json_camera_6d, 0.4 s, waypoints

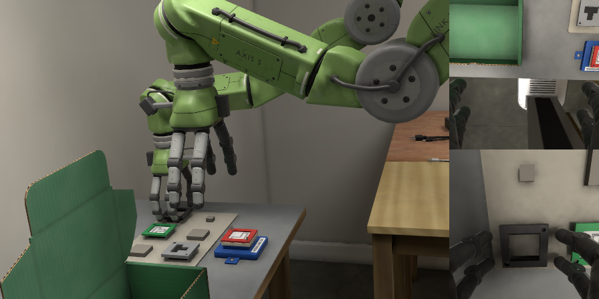R -112 135 1329, 10 96 26, -33 28 -90, 71, tips 18 -43 147, 18 44 146, -18 44 146, -18 -44 147. L -30 50 890, 9 96 26, 33 -28 90, 126, tips 18 74 147, 18 -74 147, -18 -74 147, -18 74 147. Base. Camera 495, -9 -96 -26
{"right": {"position": [-0.112, 0.135, 1.329], "rotation": [0.938, -0.003, -0.348, -0.333, 0.276, -0.902], "gripper": 0.071, "thumb": [0.018, -0.043, 0.147], "index": [0.018, 0.044, 0.146], "middle": [-0.018, 0.044, 0.146], "ring": [-0.018, -0.044, 0.147]}, "left": {"position": [-0.030, 0.050, 0.890], "rotation": [-0.939, -0.002, 0.344, 0.331, -0.279, 0.901], "gripper": 0.126, "thumb": [0.018, 0.074, 0.147], "index": [0.018, -0.074, 0.147], "middle": [-0.018, -0.074, 0.147], "ring": [-0.018, 0.074, 0.147]}, "base": [0.000, 0.000, 0.000]}

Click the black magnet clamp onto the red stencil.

{"right": {"position": [-0.112, 0.142, 1.330], "rotation": [0.938, 0.001, -0.347, -0.334, 0.275, -0.902], "gripper": 0.053, "thumb": [0.018, -0.035, 0.147], "index": [0.018, 0.033, 0.147], "middle": [-0.018, 0.034, 0.147], "ring": [-0.018, -0.034, 0.147]}, "left": {"position": [-0.029, 0.050, 0.889], "rotation": [-0.939, -0.001, 0.345, 0.331, -0.279, 0.901], "gripper": 0.126, "thumb": [0.018, 0.074, 0.147], "index": [0.018, -0.074, 0.147], "middle": [-0.018, -0.074, 0.147], "ring": [-0.018, 0.074, 0.147]}, "base": [0.000, 0.000, 0.000]}
